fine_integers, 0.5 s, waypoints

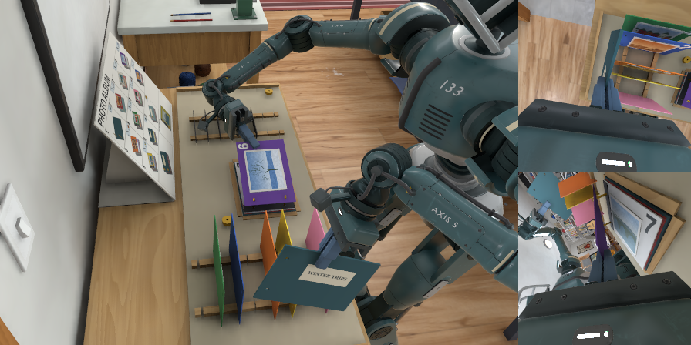R 444 -193 92, -35 91 -24, -2 -26 -97, 1. L 447 283 235, 39 9 -92, -9 -99 -14, 3. Base. Camera 698 691 884, -21 -69 -70, -97 25 5
44424,-19332,9151,-18096,-2321,3354,113,44687,28274,23509,-29627,1732,-5869,341,0,0,0

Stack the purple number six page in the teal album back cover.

44355,-19210,7480,-18242,-2290,3393,40,44679,28272,23536,-29624,1732,-5873,49,3,0,1
